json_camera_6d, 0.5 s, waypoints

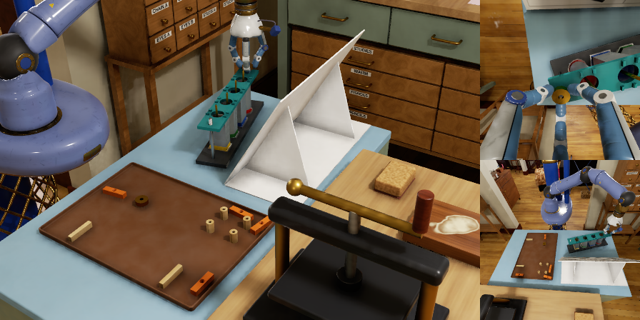R 21 -261 1682, 3 83 55, -90 27 -35, 26, tips 0 -20 147, 20 11 147, -17 11 146. Base. Camera 1660, -3 -83 -56
{"arm": {"position": [0.021, -0.261, 1.682], "rotation": [0.437, 0.486, -0.757, -0.899, 0.266, -0.347], "gripper": 0.026, "thumb": [0.000, -0.020, 0.147], "index": [0.020, 0.011, 0.147], "middle": [-0.017, 0.011, 0.146]}, "base": [0.000, 0.000, 0.000]}

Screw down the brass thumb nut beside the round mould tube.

{"arm": {"position": [0.022, -0.261, 1.682], "rotation": [0.858, 0.260, -0.442, -0.512, 0.494, -0.703], "gripper": 0.035, "thumb": [0.000, -0.024, 0.147], "index": [0.023, 0.014, 0.146], "middle": [-0.021, 0.013, 0.146]}, "base": [0.000, 0.000, 0.000]}
